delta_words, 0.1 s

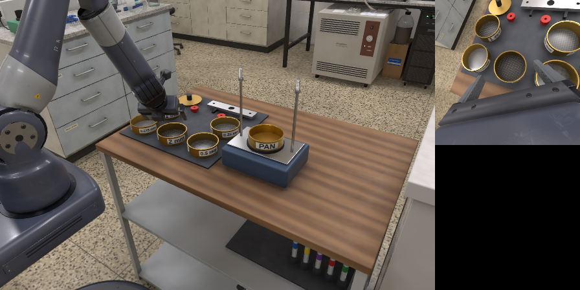R -188 506 950, 5 75 66, 100 0 -7, 110. Base. Camera 628, -2 55 84, 100 4 0

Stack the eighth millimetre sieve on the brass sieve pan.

R left 45 down 6 away 29 ccw 5 B500500500
